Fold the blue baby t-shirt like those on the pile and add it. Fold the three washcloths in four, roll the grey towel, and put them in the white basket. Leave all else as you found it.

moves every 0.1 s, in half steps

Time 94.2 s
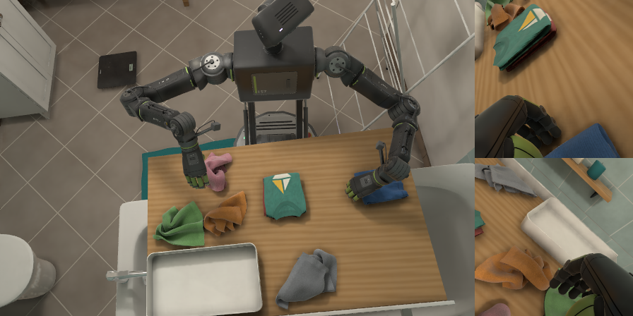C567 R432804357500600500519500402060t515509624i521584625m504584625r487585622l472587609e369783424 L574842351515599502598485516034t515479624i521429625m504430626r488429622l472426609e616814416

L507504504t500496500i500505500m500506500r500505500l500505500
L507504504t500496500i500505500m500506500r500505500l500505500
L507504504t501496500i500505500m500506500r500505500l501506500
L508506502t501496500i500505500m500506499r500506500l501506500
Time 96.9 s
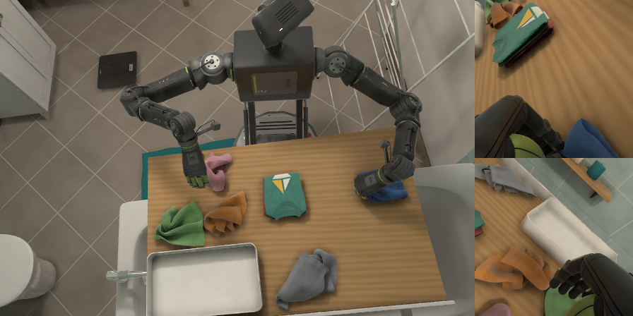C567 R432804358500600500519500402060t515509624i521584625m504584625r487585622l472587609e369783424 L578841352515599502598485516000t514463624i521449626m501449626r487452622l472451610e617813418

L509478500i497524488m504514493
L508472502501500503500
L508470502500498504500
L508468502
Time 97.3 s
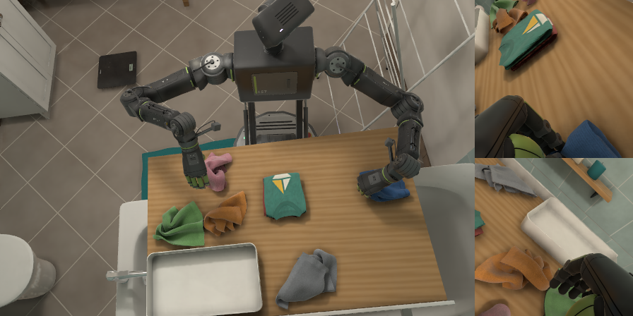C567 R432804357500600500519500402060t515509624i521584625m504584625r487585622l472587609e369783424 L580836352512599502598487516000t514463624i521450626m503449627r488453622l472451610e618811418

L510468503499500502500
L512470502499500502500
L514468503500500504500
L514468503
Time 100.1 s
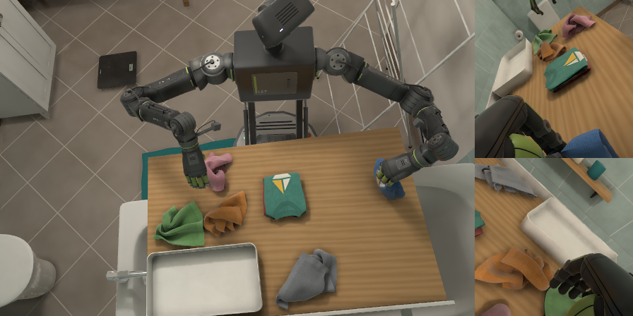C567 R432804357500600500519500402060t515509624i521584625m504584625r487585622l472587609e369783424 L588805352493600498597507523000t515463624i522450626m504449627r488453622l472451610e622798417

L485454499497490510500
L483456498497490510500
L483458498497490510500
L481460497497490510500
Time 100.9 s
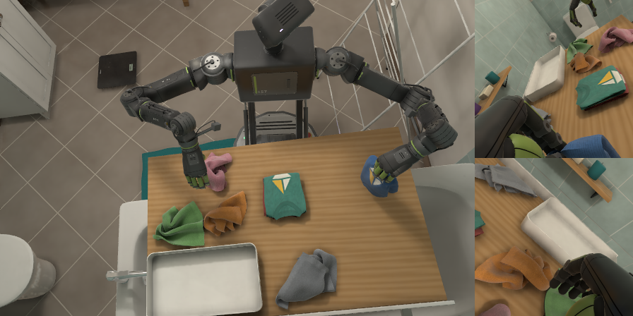C567 R432804357500600500519500402060t515509624i521584625m504584625r487585622l472587609e369783424 L578789349481598491589521541000t514463624i522450626m504449627r488453622l472451610e621796415

L463484493497476505500
L461488493498476504500
L459490492498476504500
L458488493495476504500
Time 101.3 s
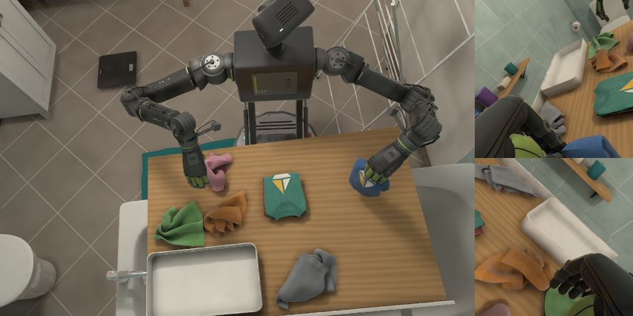C567 R432804357500600500519500402060t515509624i521584625m504584625r487585622l472587609e369783424 L569786347481597486579524557000t514463624i522450626m504449627r488453622l472451610e621796415

L458486493495478504500
L458488493498478504500
L458490493498476504500
L456488492495476504500
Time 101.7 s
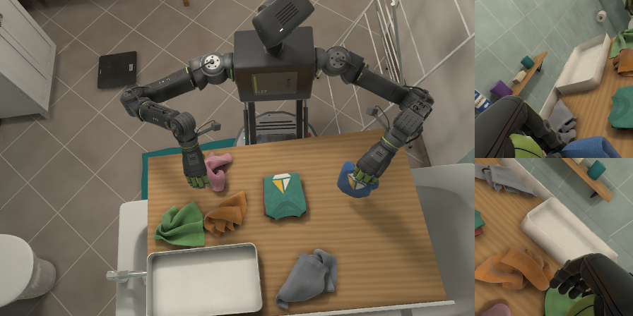C567 R432804357500600500519500402060t515509624i521584625m504584625r487585622l472587609e369783424 L560784345481596480567527569000t514463624i521450626m504449627r488453622l472451610e620796412

L456490492495476504500
L455492491499476502500
L453494490500476500500
L451496490500476500500
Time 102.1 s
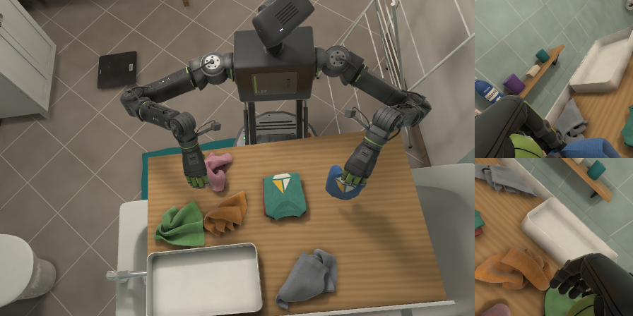C567 R432804357500600500519500402060t515509624i521584625m504584625r487585622l472587609e369783424 L550783342484596476553529580000t514463624i521450626m504449628r488453622l472451610e616795405

L450498491500476500500
L450496491500478500500
L450496491500478500500
L451498490498476499500
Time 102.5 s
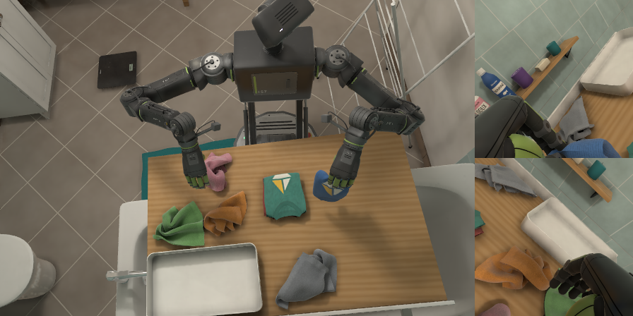C567 R432804357500600500519500402060t515509624i521584625m504584625r487585622l472587609e369783424 L541783339488596474540529587000t514463624i521450626m504449628r488453622l472451610e608793395

L451498490498476499500
L450498491499476502500
L455498491499478502500
L473496495500488500500
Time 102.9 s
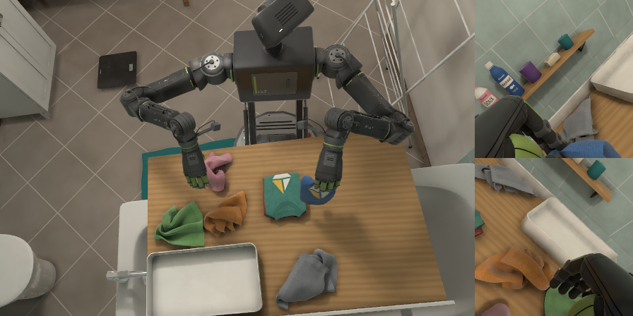C567 R432804357500600500519500402060t515509624i521584625m504584625r487585622l472587609e369783424 L529783336493595471522530593000t514463624i521450626m504449628r488453622l472451610e597791386

hold
L503498504
hold
hold
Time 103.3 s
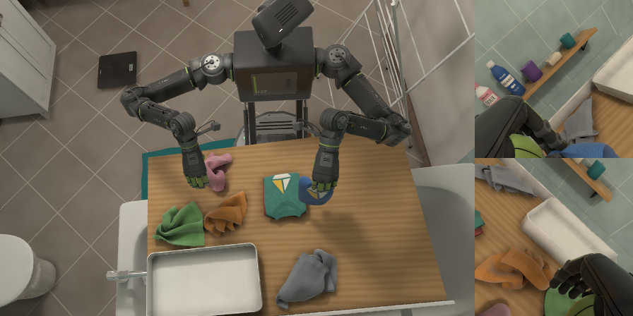C567 R432804357500600500519500402060t515509624i521584625m504584625r487585622l472587609e369783424 L528783336494596471520529593000t514463624i521450626m504449628r488453622l472451610e595790385

hold
hold
hold
hold
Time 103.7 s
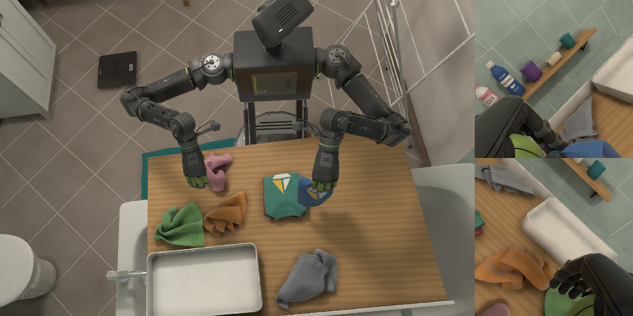C567 R432804357500600500519500402060t515509624i521584625m504584625r487585622l472587609e369783424 L527783336494596471521529593000t514463624i521450626m504449628r488453622l472451610e595790385

hold
hold
hold
L502498501500498500500
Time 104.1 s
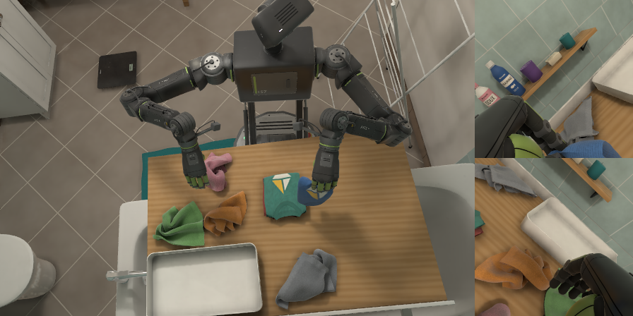C567 R432804357500600500519500402060t515509624i521584625m504584625r487585622l472587609e369783424 L528783336494596471521529593000t514463624i521450626m504449628r488453622l472451610e596790385

hold
L501498503
hold
hold
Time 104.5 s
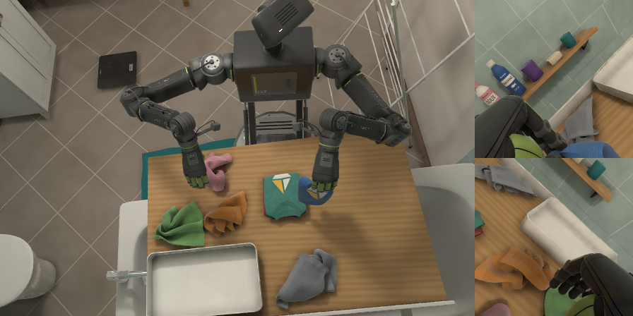C567 R432804357500600500519500402060t515509624i521584625m504584625r487585622l472587609e369783424 L528783336494596471520529594000t514463624i521450626m504449628r488453622l472451610e595790385

hold
hold
hold
hold
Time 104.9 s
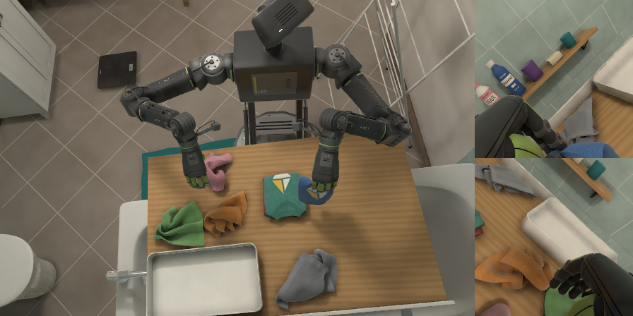C567 R432804357500600500519500402060t515509624i521584625m504584625r487585622l472587609e369783424 L528783336494596471520529594000t514463624i521450626m504449628r488453622l472451610e595790385

hold
hold
hold
hold
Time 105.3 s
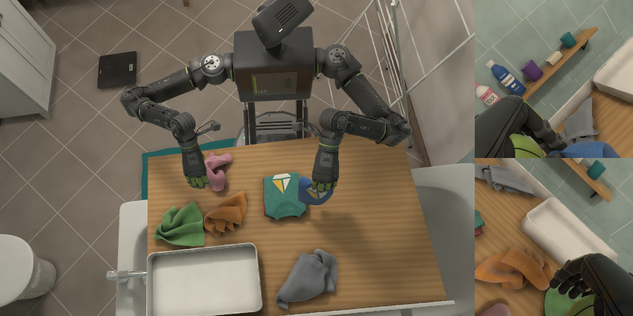C567 R432804357500600500519500402060t515509624i521584625m504584625r487585622l472587609e369783424 L528783336494596471520529594000t514463624i521450626m504449628r488453622l472451610e595790385

hold
hold
hold
hold
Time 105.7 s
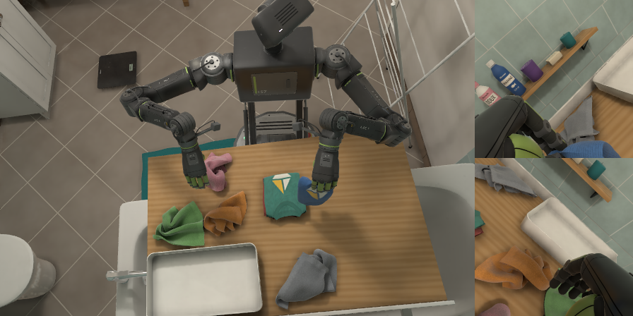C567 R432804357500600500519500402060t515509624i521584625m504584625r487585622l472587609e369783424 L528783336494596471520529594000t513463624i521450626m504449628r488453622l472451610e595790385

hold
hold
B499498502
B494491510
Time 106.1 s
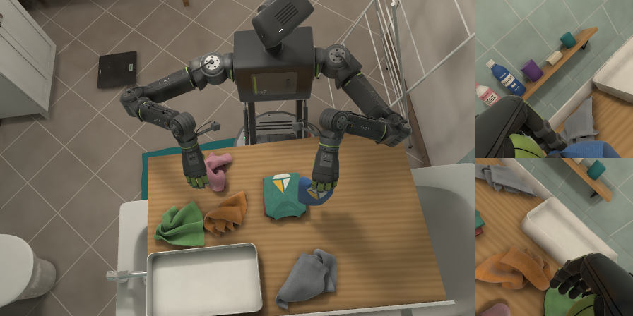C567 R432804357500600500519500402060t515509624i521584625m504584625r487585622l472587609e369783424 L528783336494596471520529594000t513463624i521450626m504449628r488453622l472451610e595790385

B486479522
B478468533
B472459542
B468453548
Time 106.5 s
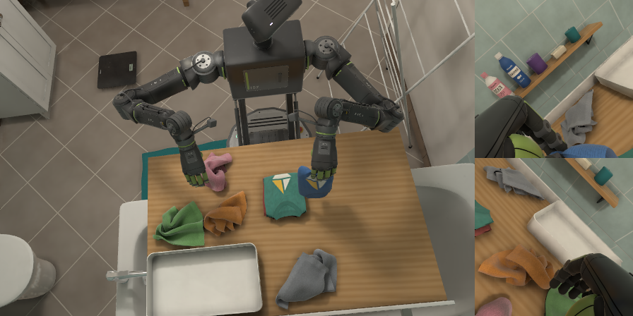C567 R431804359500600500526500404060t515509624i521584625m504584625r487585622l472587609e360783421 L528783345496596471512529595000t513463624i521450626m504449628r488453622l472451610e589790403

B467450550
B469452549
B473458544
B478466536
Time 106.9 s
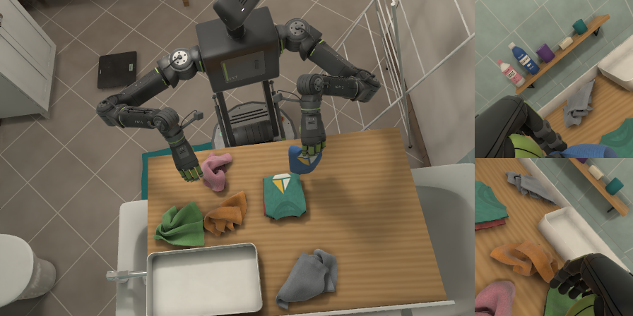C567 R423804365501600500542500409060t515509624i521584625m504584625r487585622l472587609e347783414 L521782367501596470497530595000t513463624i521450626m504448628r488453622l472451610e576790431

B484476526
L509500500 B491488513
hold
hold
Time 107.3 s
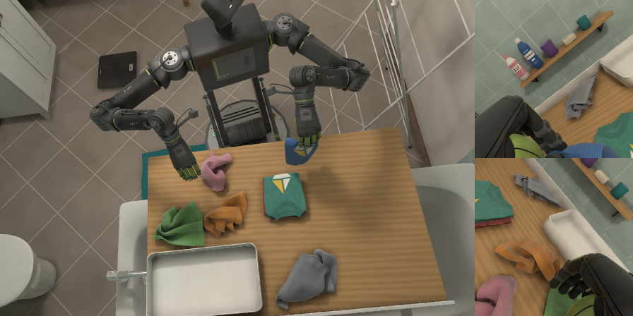C567 R422804366500600500546500411060t515509624i521584625m504584625r487585622l472587609e343783411 L519783373503596471492530595000t513463624i521450626m504448628r488453622l472451610e571790440

hold
hold
hold
hold
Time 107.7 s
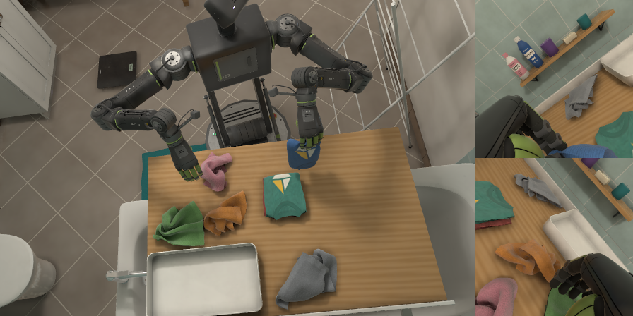C567 R422804366500600500546500411060t515509624i521584625m504584625r487585622l472587609e343783411 L520783373503596471492529595000t513463624i521450626m504448628r488453622l472451610e571790439

hold
hold
hold
hold
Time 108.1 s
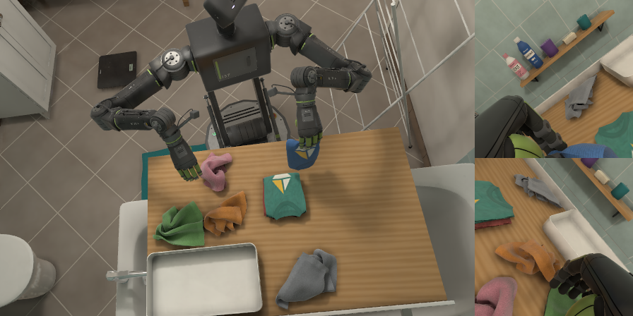C567 R422804366500600500546500411060t515509624i521584625m504584625r487585622l472587609e343783411 L520783373503596471492529595000t513463624i521450626m504448628r488453622l472451610e571790439

hold
hold
hold
L492498482497500501500
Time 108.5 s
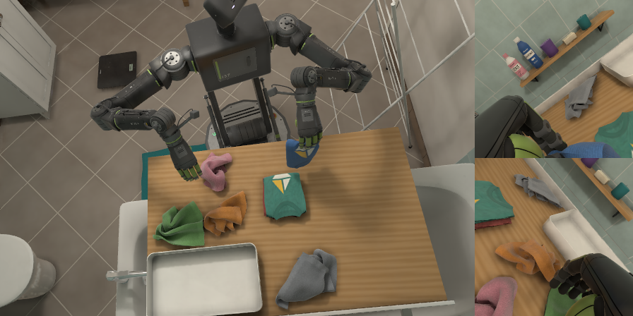C567 R422804366500600500546500411060t515509624i521584625m504584625r487585622l472587609e343783411 L520783373503596471492529595000t513463624i521450626m504448628r488453622l472451610e571790439

L481500460494500499500
L476502451494500499500
L476500451493500501500
L478500452491500500500
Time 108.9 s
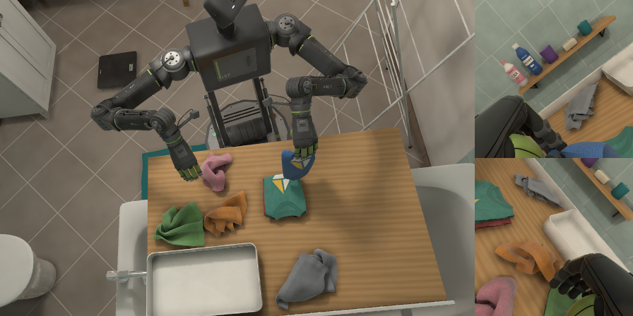C567 R422804366500600500546500411060t515509624i521584625m504584625r487585622l472587609e343783411 L516783364503595468492532594000t513463624i521450626m504448628r488453622l472451610e565791434

L479500455492500498500
L479500455494498499500
L478500452493498501500
L478500452491500500500
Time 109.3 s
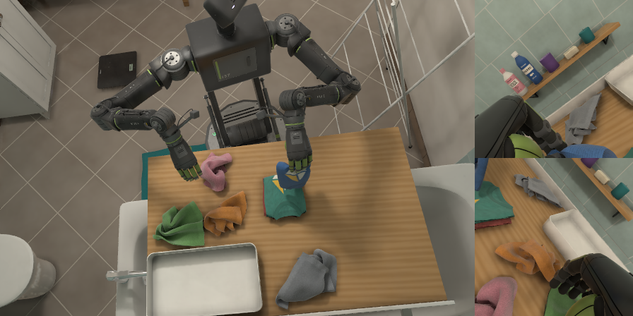C567 R422804366500600500546500411060t515509624i521584625m504584625r487585622l472587609e343783411 L510784351504593462492538592000t513463624i521450626m504448628r488453622l472451610e559791428

L477500454491500500500
L481500456493500501500
L484502453493500501500
L491502454491500500500
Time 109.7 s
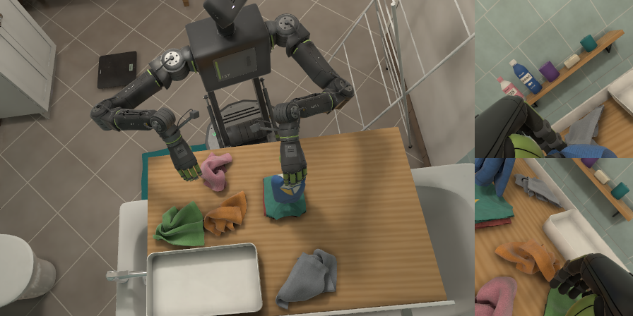C567 R422804366500600500546500411060t515509624i521584625m504584625r487585622l472587609e343783411 L506784339504590458492543590000t513463624i521450626m504448628r488453622l472451610e553791424

L494504456489500499500
L499506456489500499500
L499506456491500500500
L501506455491500500500e484500491
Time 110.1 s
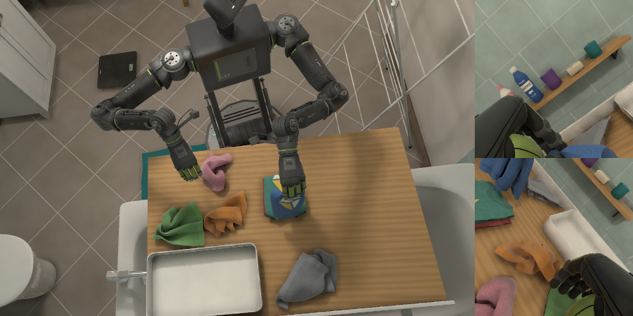C567 R422804366500600500546500411060t515509624i521584625m504584625r487585622l472587609e343783411 L505786329504587452493549587000t513463624i521450626m504448628r488453622l472451610e549792422

L501506460491500500500
L503502477493500501500
hold
hold
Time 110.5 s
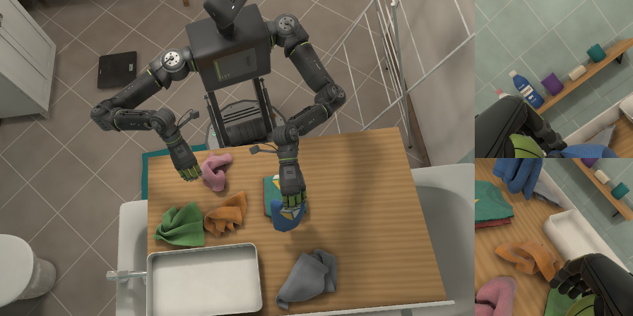C567 R422804366500600500546500411060t515509624i521584625m504584625r487585622l472587609e343783411 L505787322504585448493552585000t513463624i522450626m504448628r488453622l472451610e547792421

hold
hold
hold
L501496503
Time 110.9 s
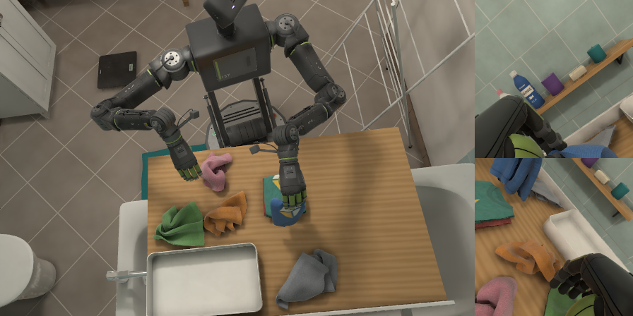C567 R422804366500600500546500411060t515509624i521584625m504584625r487585622l472587609e343783411 L505787322504585448493552585000t513463624i522450626m504448628r488453622l472451610e547792421

hold
hold
hold
hold
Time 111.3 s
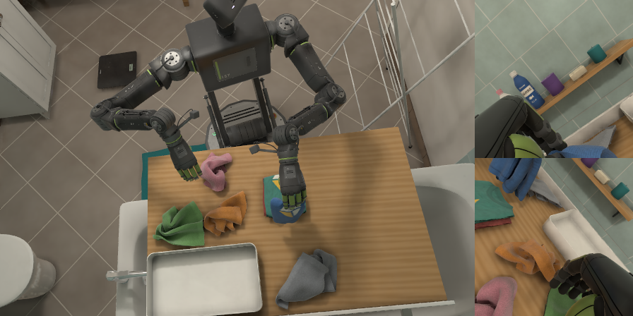C567 R422804366500600500546500411060t515509624i521584625m504584625r487585622l472587609e343783411 L505787322504585448493552585000t513463624i522450626m504448628r488453622l472451610e547792421

hold
hold
hold
hold
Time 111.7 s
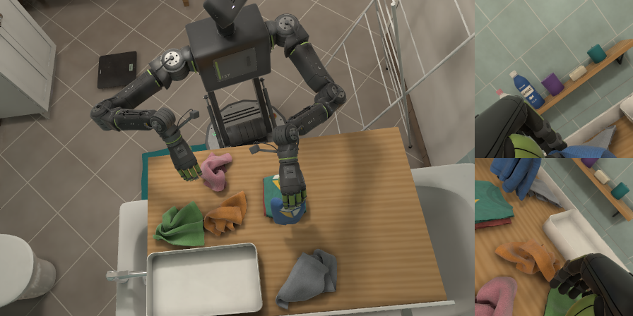C567 R422804366500600500546500411060t515509624i521584625m504584625r487585622l472587609e343783411 L505787322504585448493552585000t513463624i522450626m504448628r488453622l472451610e547792421

hold
hold
hold
hold
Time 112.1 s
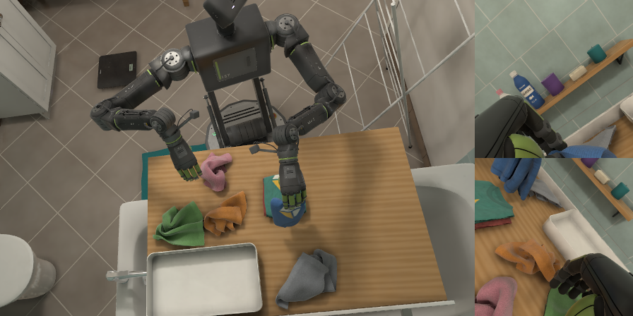C567 R422804366500600500546500411060t515509624i521584625m504584625r487585622l472587609e343783411 L505787322504585448493552585000t513463624i522450626m504448628r488453622l472451610e547792421

hold
hold
hold
hold
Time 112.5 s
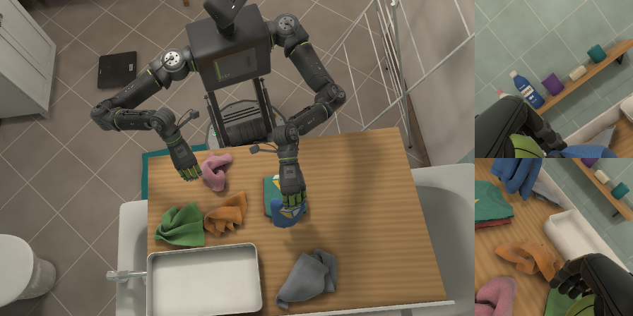C567 R422804366500600500546500411060t515509624i521584625m504584625r487585622l472587609e343783411 L505787322504585448493552585000t513463624i522450626m504448628r488453622l472451610e547792421

hold
hold
hold
hold
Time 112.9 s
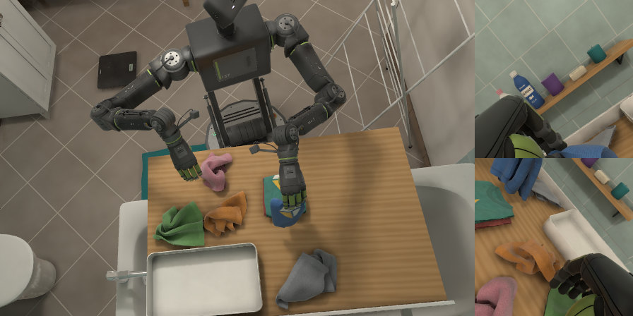C567 R422804366500600500546500411060t515509624i521584625m504584625r487585622l472587609e343783411 L505787322504585448493552585000t513463624i522450626m504448628r488453622l472451610e547792421

hold
hold
hold
hold
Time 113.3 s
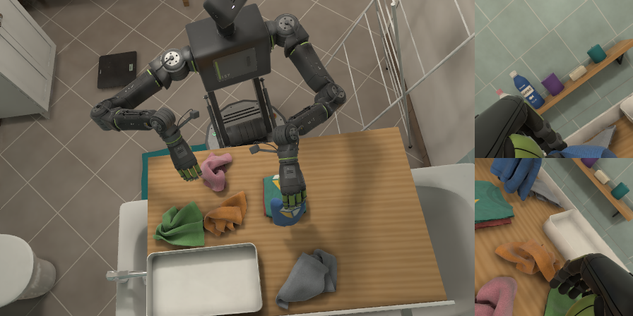C567 R422804366500600500546500411060t515509624i521584625m504584625r487585622l472587609e343783411 L505787322504585448493552585000t513463624i522450626m504448628r488453622l472451610e547792421

hold
hold
hold
hold
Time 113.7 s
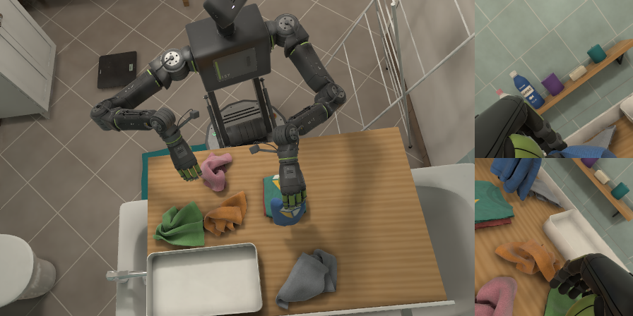C567 R422804366500600500546500411060t515509624i521584625m504584625r487585622l472587609e343783411 L505787322504585448493552585000t513463624i522450626m504448628r488453622l472451610e547792421

hold
hold
L504506497497500501500
L503516490496500500500
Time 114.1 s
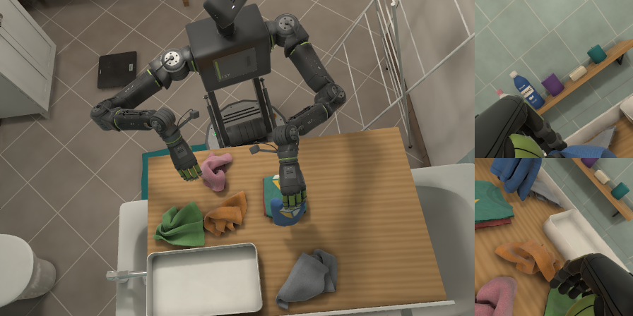C567 R422804366500600500546500411060t515509624i521584625m504584625r487585622l472587609e343783411 L505787322504585448493553585000t513463624i522450626m504448628r488453622l472451610e547793421

L504522488494500499500
L501522489494500499500
L501522494494500499500
L501518498493500501500
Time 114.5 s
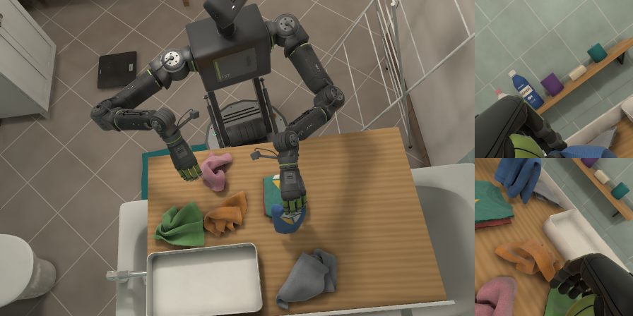C567 R422804366500600500546500411060t515509624i521584625m504584625r487585622l472587609e343783411 L505792319505583444493556582000t513463624i522450626m504448628r488453622l472451610e546797421

L501516507493500501500
L501514514494500499500
L500514521494500499500
L501514523495500502500
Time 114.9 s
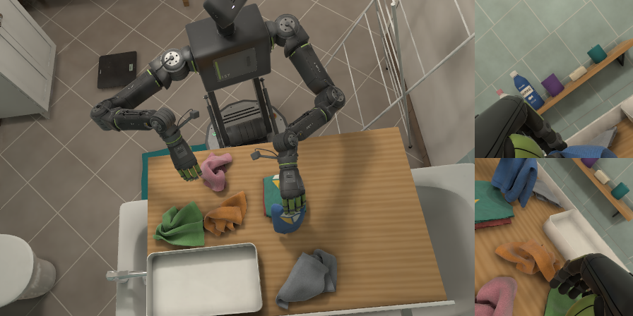C567 R422804366500600500546500411060t515509624i521584625m504584625r487585622l472587609e343783411 L505796321505580440494561579000t513463624i522450626m504448628r488453622l472451610e548802424

L500514525496500500500
L500512525494500499500
L499514527496498500500e515516515
L499512527496498500500
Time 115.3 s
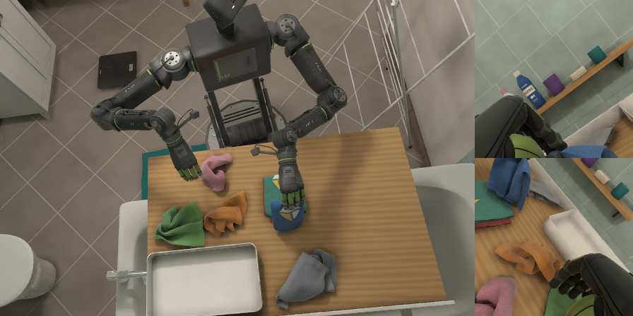C567 R422804366500600500546500411060t515509624i521584625m504584625r487585622l472587609e343783411 L505800326505577437493563577000t513463624i522450626m504448628r488453622l472451610e551806427

L500512525496500500500
L502512526496500500500
L499512527496500500500
L500512525496500500500
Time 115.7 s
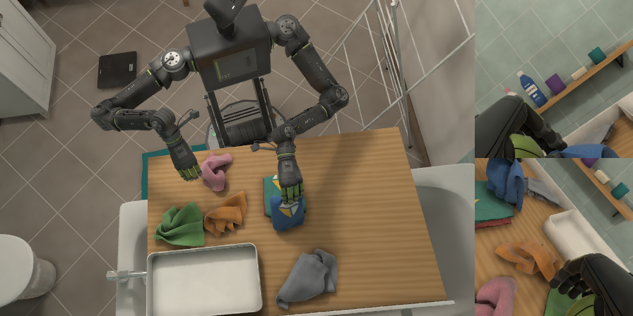C567 R422804366500600500546500411060t515509624i521584625m504584625r487585622l472587609e343783411 L504803331506575434494566575000t513463624i522450626m504448628r488453622l472451610e553810430

L500512525496500500500
L500510525
L500510525496500500500
L500512525496500500500
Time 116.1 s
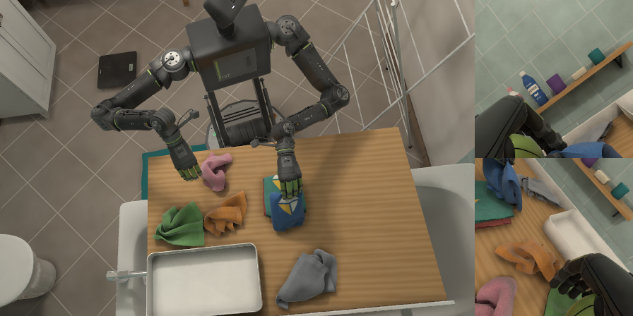C567 R422804366500600500546500411060t515509624i521584625m504584625r487585622l472587609e343783411 L504806336506573432494568573000t513463624i522450626m504448628r488453622l472451610e555814434

L499512527496500500500
L498510524496500500500
L500506516
L502500505
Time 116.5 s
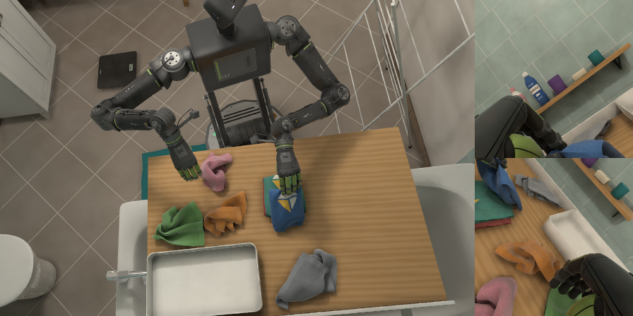C567 R422804366500600500546500411060t515509624i521584625m504584625r487585622l472587609e343783411 L504808340506571430494570571000t513463624i522450626m504448628r488453622l472451610e556817437

hold
hold
hold
hold
L502484492500502500500e502484492
